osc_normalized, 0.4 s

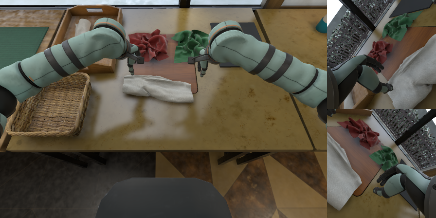R 551 -137 92, -13 0 -99, 99 0 -13, 14, tips 13 26 104, 18 53 105, 3 53 105. L 575 106 91, -7 2 -100, -98 19 8, 46, tips 12 -11 105, 18 -69 105, 4 -69 105. Base. Head 0 52. Camera 164 0 542, 46 0 -89, 0 -100 0

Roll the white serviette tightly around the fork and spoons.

[-0.056, -0.053, 0.017, 0.001, -0.032, 0.000, 0.63, 0.000, 0.000, 0.000, 0.000, 0.000, 0.000, 0.000, 0.000, 0.000, -0.053, 0.000, -0.034, 0.001, -0.035, 0.022, -1.00, 0.000, 0.081, -0.005, 0.001, -0.077, -0.004, 0.000, -0.087, 0.001, 0.000, 0.000, 0.000, 0.000, 0.000]
